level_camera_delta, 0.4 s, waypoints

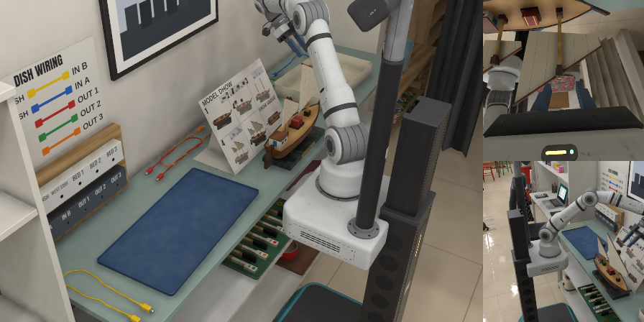R 228 859 1890, 62 68 -39, 53 0 85, 45. Base. Camera 1224, 0 58 81, 100 0 0

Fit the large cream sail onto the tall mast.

R496451503509500515500
